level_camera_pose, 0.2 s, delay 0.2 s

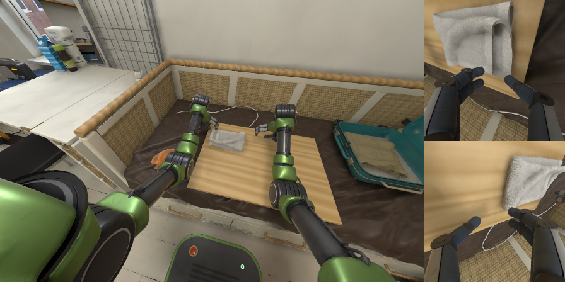R 295 599 588, -39 84 38, -89 -45 7, 47, tips 0 -33 145, 12 32 147, -12 32 146. L 5 626 679, 51 85 10, -81 45 37, 35, tips 0 26 145, 12 -25 146, -12 -25 146. Base. Head 14 48. Camera 719, 0 74 67, 100 0 0
R574650397461584538411455507047t500500500i500500500m500500500 L501657420551585510419545537035t500500500i500500500m500500500 B500500500 E500500

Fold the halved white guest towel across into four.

R574650397461584538411455507048 L502658420552585510418545536035m500499500 E499500
